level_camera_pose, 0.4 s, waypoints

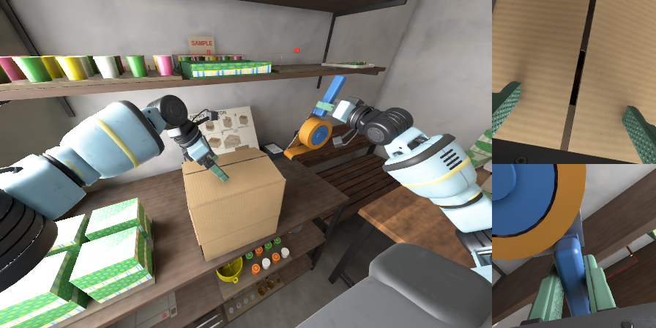R 265 154 575, -39 1 92, -84 -41 -35, 22. L -87 297 424, 47 86 20, 39 0 -92, 109. Base. Head -25 34. Camera 606, 0 56 83, 100 0 0
R566538394461501592416459465022 L478574356547586520539500408109 B500500500 E500500

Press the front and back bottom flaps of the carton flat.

R563543393461500592421450466000 L478579356546587520539500408110
